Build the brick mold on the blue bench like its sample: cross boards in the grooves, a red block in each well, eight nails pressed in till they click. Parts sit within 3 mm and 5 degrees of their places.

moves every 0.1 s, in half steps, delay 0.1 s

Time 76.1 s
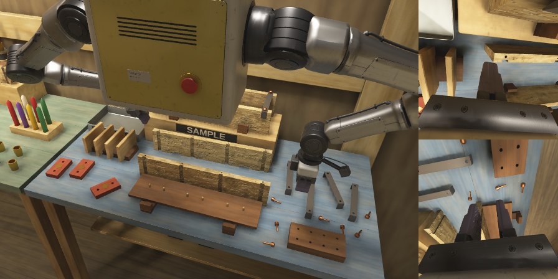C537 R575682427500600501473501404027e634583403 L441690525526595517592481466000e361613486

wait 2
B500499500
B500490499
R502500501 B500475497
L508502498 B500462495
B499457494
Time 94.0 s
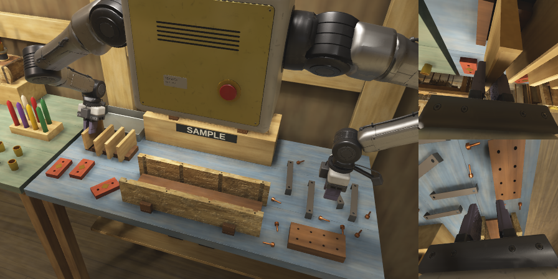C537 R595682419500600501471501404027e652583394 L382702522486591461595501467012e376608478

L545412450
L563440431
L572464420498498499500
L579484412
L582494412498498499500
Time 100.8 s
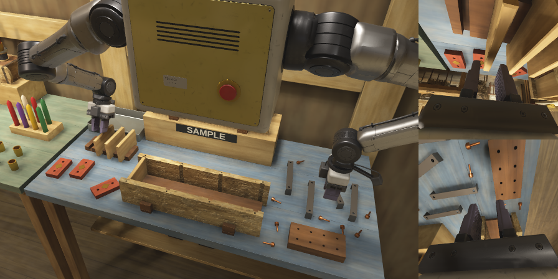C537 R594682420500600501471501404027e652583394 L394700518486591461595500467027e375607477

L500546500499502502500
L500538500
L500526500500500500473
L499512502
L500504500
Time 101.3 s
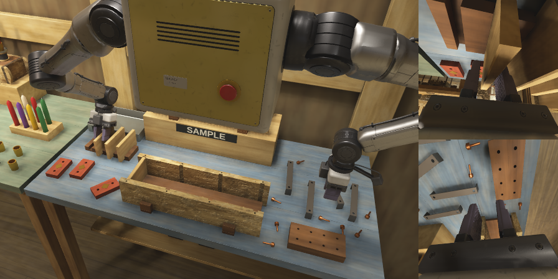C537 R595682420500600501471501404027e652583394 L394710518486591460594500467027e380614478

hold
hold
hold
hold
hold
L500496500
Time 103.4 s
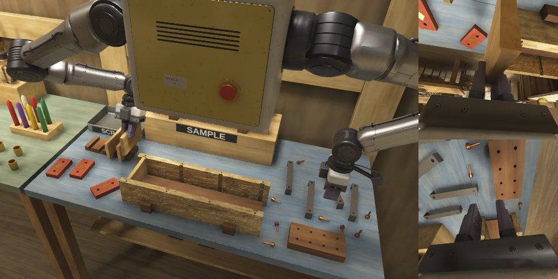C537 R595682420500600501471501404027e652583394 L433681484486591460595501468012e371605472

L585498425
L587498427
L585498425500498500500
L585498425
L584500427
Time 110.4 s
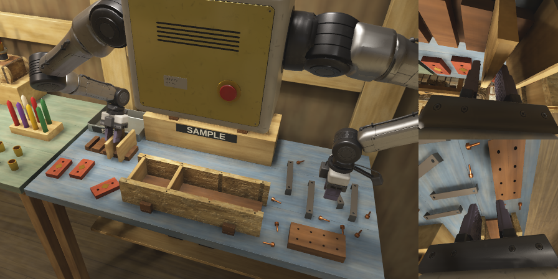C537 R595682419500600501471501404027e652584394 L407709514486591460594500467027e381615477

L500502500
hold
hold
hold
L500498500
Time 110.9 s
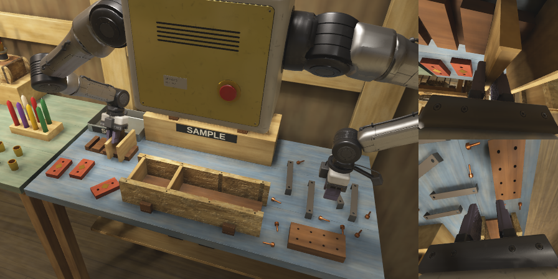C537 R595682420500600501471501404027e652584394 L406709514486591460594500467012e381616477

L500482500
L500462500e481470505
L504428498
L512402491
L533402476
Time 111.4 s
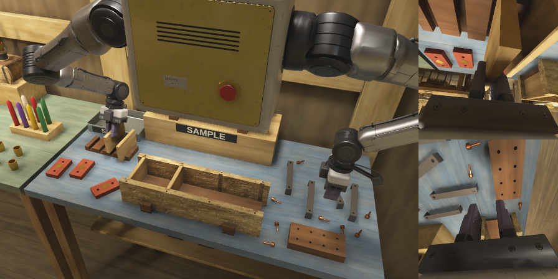C537 R595682420500600501471501404027e652583394 L407698514485591461594501467012e377610478

L557416457
L580442441498498499500
L591468431
L599488427
L599496427
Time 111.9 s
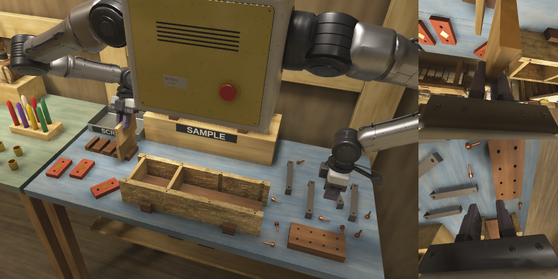C537 R594682420500600501471501404027e652584394 L426682500486591461594501467012e372602476

L598498428
L596498427
L598498428500498500500
L598498428
L598498428
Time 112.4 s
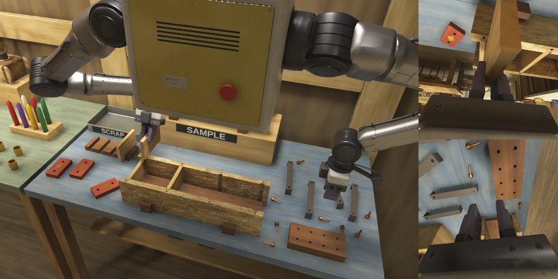C537 R594682420500600501471501404027e652584394 L452681480486591460595501468012e381618475

L596498427498498499500
L596498427
L598498428e583566487
L598496428e587554506
L597496430e591542523
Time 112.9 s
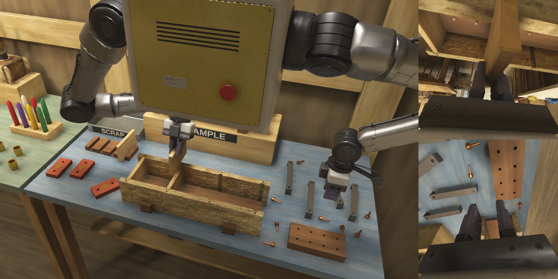C537 R595682419500600501471501404027e652584394 L479681460487591460595500469012e401638471

L597498430e596534531
L595500429499498497500e601532519
L585504437e594524515
L570508447500498500500e581520502
L549510466
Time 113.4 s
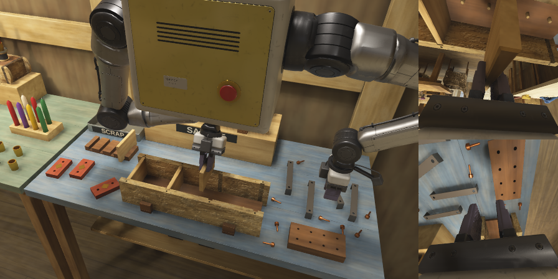C537 R595682419500600501471501404027e652584394 L503681442487591460595500470012e427647476

L527512479
L510508492
hold
hold
hold
hold
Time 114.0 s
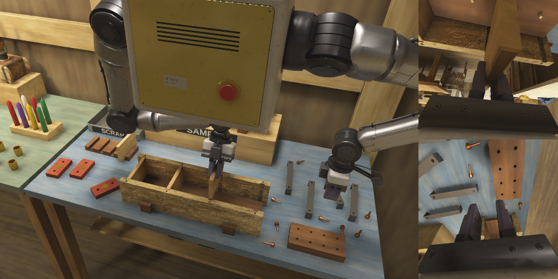C537 R595682419500600501471501404027e652584394 L509683438487591460595500470012e435650474

hold
L500508500
L500514500
L498516499
L500518500
L500526500
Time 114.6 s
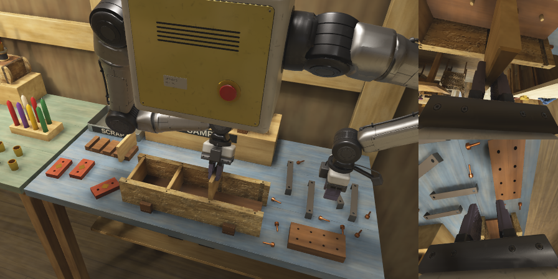C537 R595682420500600501471501404027e652584394 L508686438487591460595500470012e435650474

L500534500
L500546500
L500554500
L500556500
L500554500
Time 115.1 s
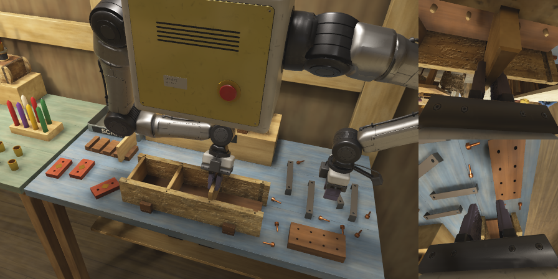C537 R595682420500600501471501404027e652584394 L509698438487591460595500470012e434651472

L500542500
L500526500
L499512502
hold
hold
L500506500500500500512
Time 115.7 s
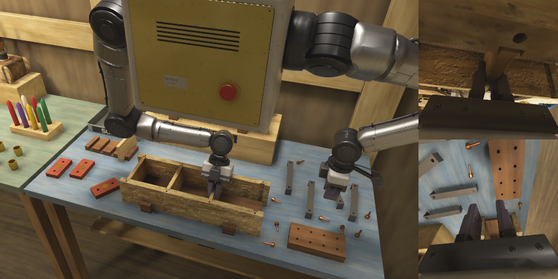C537 R594682420500600501471501404027e652583394 L509705438487591460595500470012e435651470

hold
hold
hold
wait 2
L499490502
L499474502
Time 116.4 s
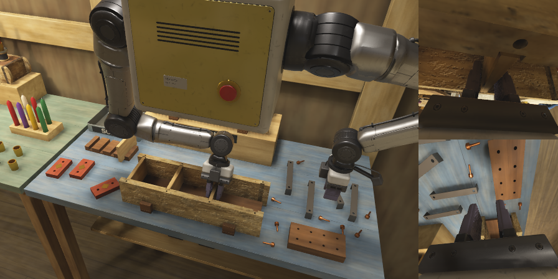C537 R595682419500600501471501404027e652584394 L509706438487591460595500470024e435651470

L500452500e498494515
L500426500
L489420510
L472436523
L449464541499500502503
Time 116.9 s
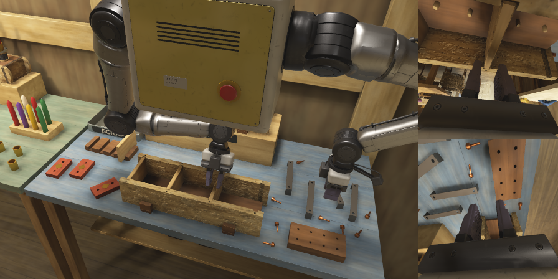C537 R595681419500600501471501404027e652583394 L508691439488591460595500470024e433650473

L427490558
L413506569
L410510571500502500500
L411510572
L412510571
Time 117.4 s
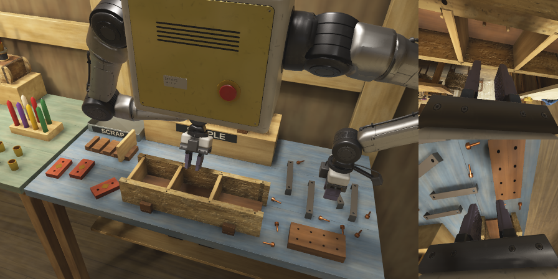C537 R594682420500600501471501404027e652583394 L488688454487591460595500470027e413640481

L411510570e424438521
L411510570500502500500
L411510572
L412510571
L412510571
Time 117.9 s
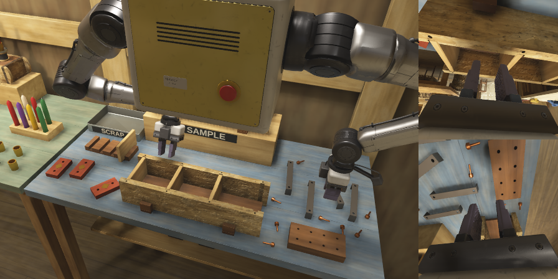C537 R595682420500600501471501404027e652584394 L464690474487591460595500469027e393624485

L412510571500502500500
L412510571
L412510571
L412510571
L412510568502502501500
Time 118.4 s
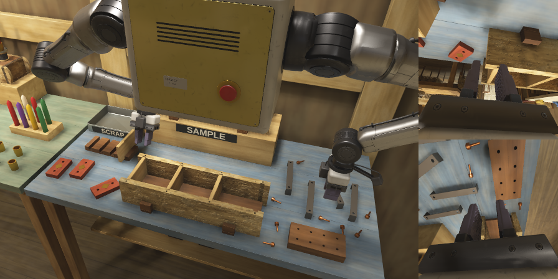C537 R595682420500600501471501404027e652584394 L440693493487590459595499468027e381610485

L418510565
L431512556
L450516540
L470518522
L489516510
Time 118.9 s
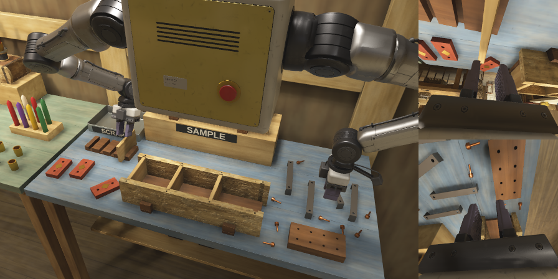C537 R594682420500600501471501404027e652584394 L420696509486591460594500467027e378604485

L498508503
L500502500
hold
hold
L500512500
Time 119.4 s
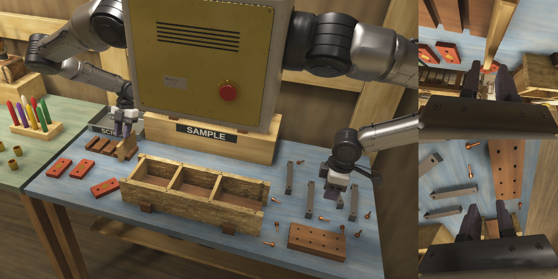C537 R594682420500600501471501404027e652584394 L419698510486591460594500467027e378605486

L500526500
L501540498
L501546498e522524506
L500540500
L499526502500500500473
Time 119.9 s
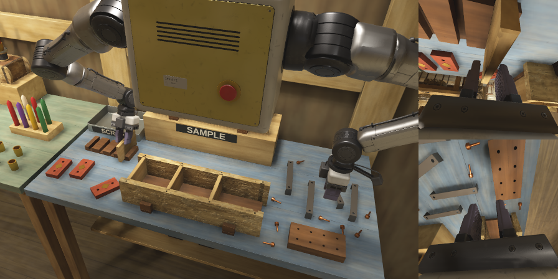C537 R595681419500600501471501404027e652583394 L419707510486591460594500467027e381609486

hold
hold
L502500501
hold
hold
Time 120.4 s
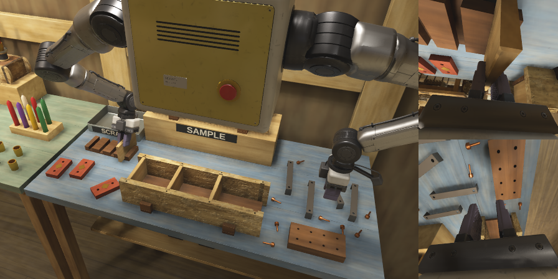C537 R594682420500600501471501404027e652583394 L419710510486591460594500467012e383611486

L500498500
L500484500
L500462500
L504430498
L511406493
L531402479
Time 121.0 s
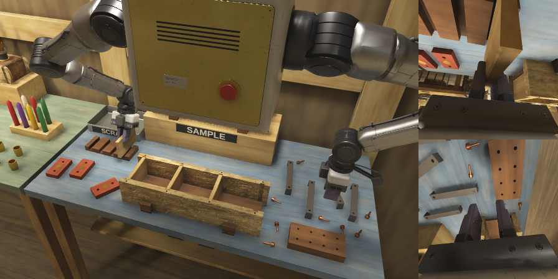C537 R595682419500600501471501404027e652583394 L419701510486591460594500467012e380606486

L558414463
L581442448
L591468439
L599486434
L599496434500498500500
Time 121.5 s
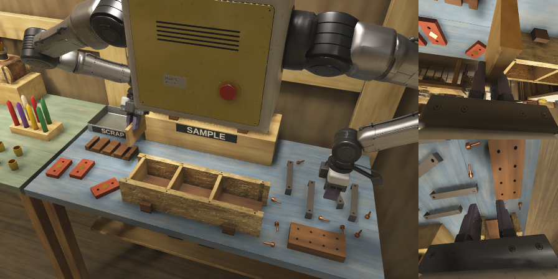C537 R594682420500600501471501404027e652583394 L435682499486591460594500467012e377602486

L601498435e547558515
L599498434
L600498437
L598498436
L598498436498498499500
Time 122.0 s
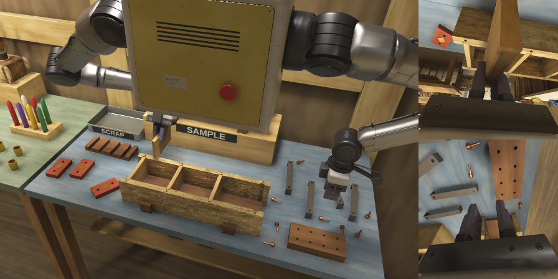C537 R595682420500600501471501404027e652584394 L462681481486591460595501468012e390618489

L598498436
L599498434
L599498434
L599498434
L598498436e603548485
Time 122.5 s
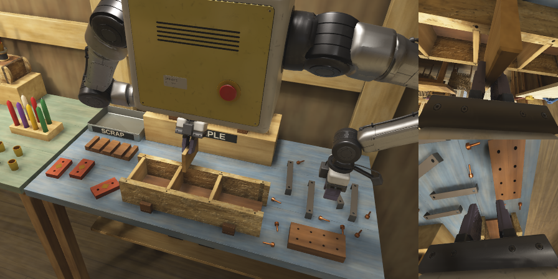C537 R595682420500600501471501404027e652584394 L489681463486590460595500469012e414636487

L598498436e605542482
L600498437501498498500e605538473
L599498434e605532466
L596498434e605524463
L598498436e607518460
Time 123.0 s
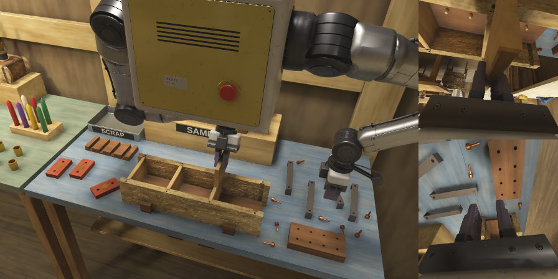C537 R595682419500600501471501404027e652584394 L516681446487591460595500469012e442648481

L597500437e603512458
L587502443500498500500e591506459
L571506452e573500465
L547510470
L525512485
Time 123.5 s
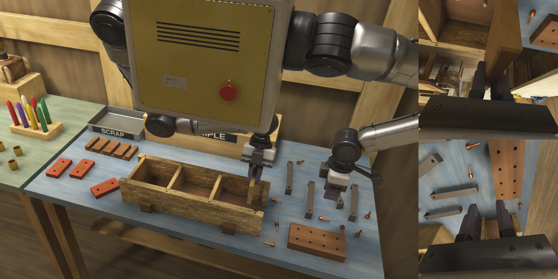C537 R595682419500600501471501404027e652584394 L540681429487591460595501470012e468650470

L510508495
hold
L500500500
hold
L498502499
L498508499
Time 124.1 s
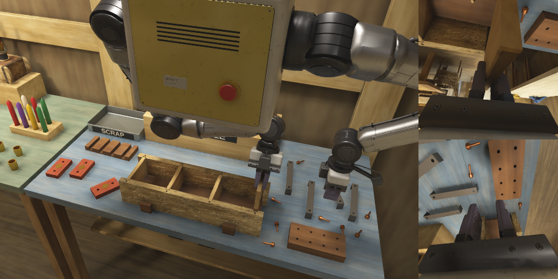C537 R595682420500600501471501404027e652583394 L544683427487591460595500470012e471650468

L498514499
L500514500
L500516500
L500526500
L500536500
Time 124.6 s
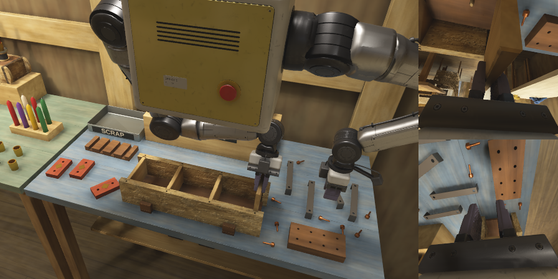C537 R595682420500600501471501404027e652583394 L543687427487591460595500470012e471651468

L499546502
L499552502
L500556500
L500554500
L500542500
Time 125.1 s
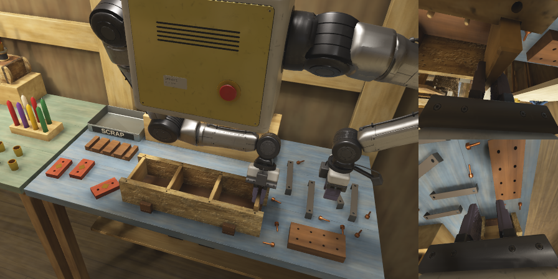C537 R595682420500600501471501404027e652583394 L543701427487591460595500470012e470651465

L500526500
L500512500
hold
hold
L500504500500500500512
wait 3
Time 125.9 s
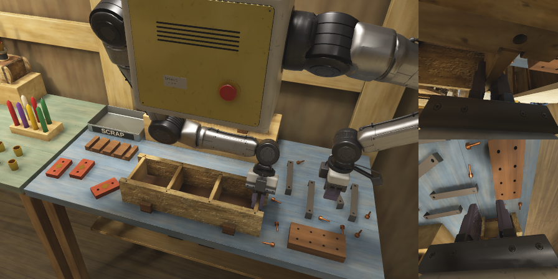C537 R594682420500600501471501404027e652584394 L543705427487591460595500470012e471652464

hold
hold
L500490500
L500474500
L500450500e498496515
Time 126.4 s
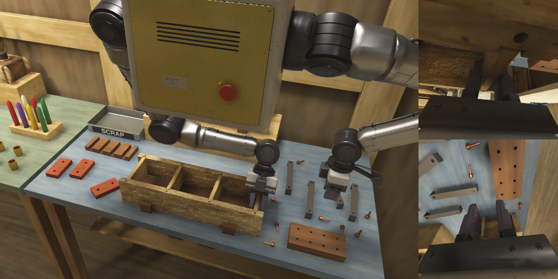C537 R595682419500600501471501404027e652583394 L543704427487591460595500470024e470652464

L499422502e499494521
L484418507
L458440514500500500500
L428470526500500500540
L402492534502500501540
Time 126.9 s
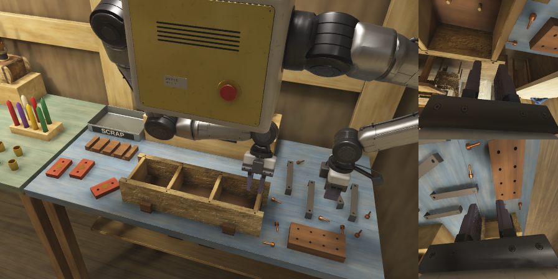C537 R595682419500600501471501404027e652583394 L538687429488591460595500470024e466651469

L390506538502500501540
L387510539500500500540e384488532
L387510539500500500534e384478532
L387510539502500501500e383470527
L388510537503500499500e384464521
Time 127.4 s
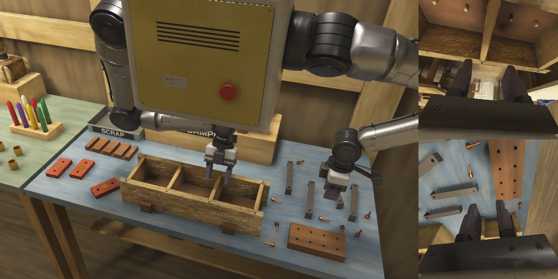C537 R595681420500600501471501404027e652583394 L508688440488591461596500471054e437649477

L388510537e385456516
L389508540e387448513
L389508540502498501500e392440509
L390508538e395434506
L390510538502500501500
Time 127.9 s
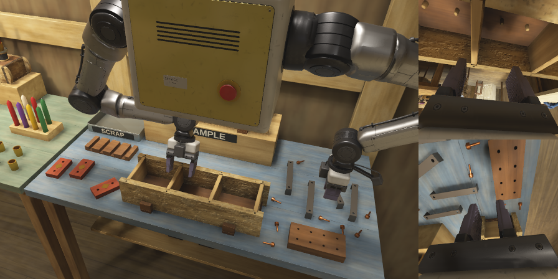C537 R595682420500600501471501404027e652583394 L478691450489592462596500471066e406636481

L389510540503500499500
L388508537
L388508537
L389508540
L389508540503500499500
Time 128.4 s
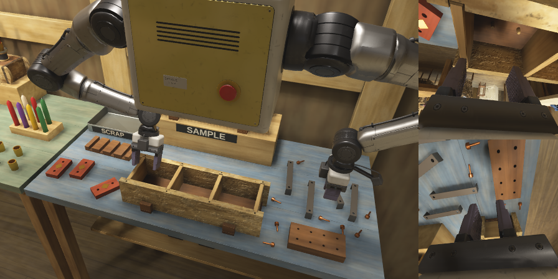C537 R594682420500600501471501404027e652583394 L447693461489592464596500472066e382615480

L389510540
L390510538
L390508538502498501500
L388508537
L387508539503500499500
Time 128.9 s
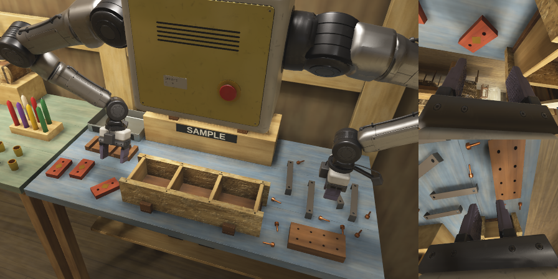C537 R595682420500600501471501404027e652583394 L417695471490593465596500472066e368594476

L389508540
L389508540
L395512537503500499500
L405520533
L429538525
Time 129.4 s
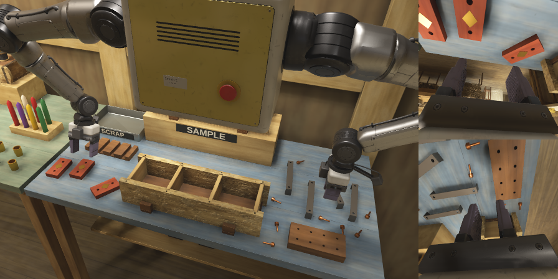C537 R594682420500600501471501404027e652583394 L387698482491594467596500472066e364582474

L461560514
L488562504e519550511
L498548499
L501526503
L500510500
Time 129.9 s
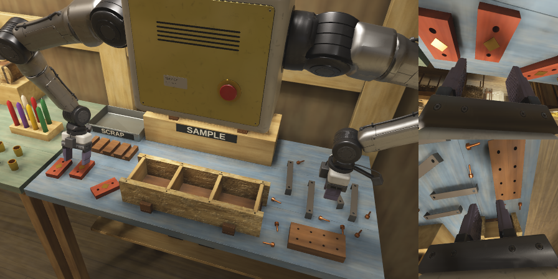C537 R595682420500600501471501404027e652583394 L380711484491594467596500472066e367591476

hold
hold
L500512500
L500526500
L501540498
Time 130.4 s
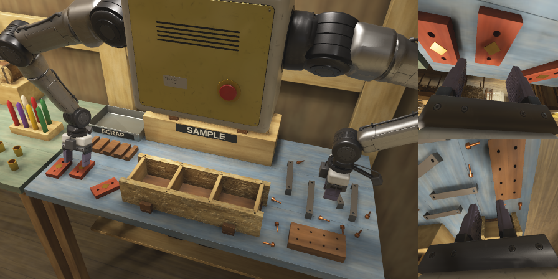C537 R594682420500600501471501404027e652583394 L380714484491594467596500472066e368593476

L501546498
L501538498
L500526500502500501460
L499512502502500501460
L500504500500500500460
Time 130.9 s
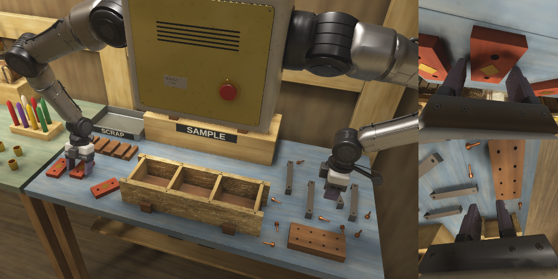C537 R595682420500600501471501404027e652583394 L380723484490594467596500472066e372602476

L500500500
hold
hold
hold
L500500500500500500460
L500500500500500500460
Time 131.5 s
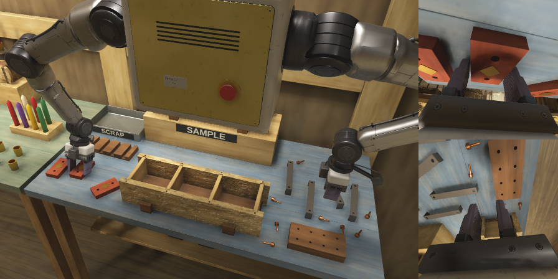C537 R595682420500600501471501404027e652583394 L380723484490594467596500472053e372602476

L500500500500500500490
L500498500500500500490
L501484498500500500490
L505466499500504500500
L523444493500516500500
L547428484500530500500
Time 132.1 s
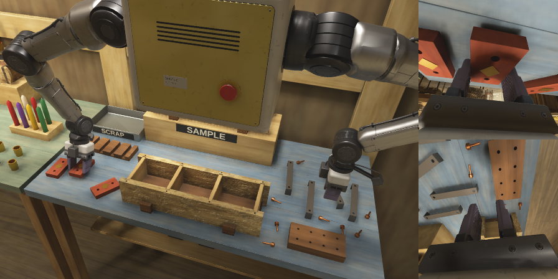C537 R595682419500600501471501404027e652583394 L380720484490594467596500471051e370599476

L568430476500542500500
L583442471500552500500
L596452469500558500500
L599458469500560500500
L599462469497562501500
